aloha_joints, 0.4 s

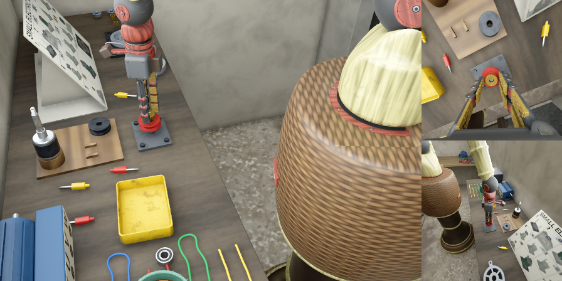R joints 26 26 42 89 0 22 157, 509 -230 84, 1 -1 -100, -5 -100 1, 37. Torso joints 352. Camera 309 561 699, 4 -74 -67, -100 -4 -1
[0.447, 0.462, 0.728, 1.548, -0.004, 0.387, 2.746, 0.28, 0.352]

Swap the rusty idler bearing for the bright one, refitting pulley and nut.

[0.449, 0.464, 0.726, 1.546, 0.000, 0.393, 2.593, 0.16, 0.352]
